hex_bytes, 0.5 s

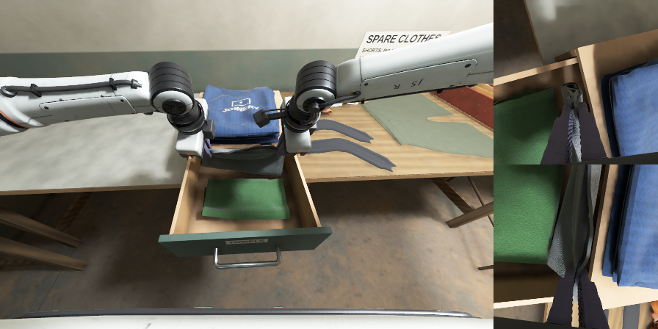R 107 356 373, -2 92 40, -3 -40 92, 8. L -122 356 365, -1 92 40, 6 -40 92, 10. Base. Head 0 49. Camera 1333, 0 75 66, 100 0 0

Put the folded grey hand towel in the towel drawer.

7F959694D8A57ED7F2F8C7C659A94689E7F8800F28800800800800800
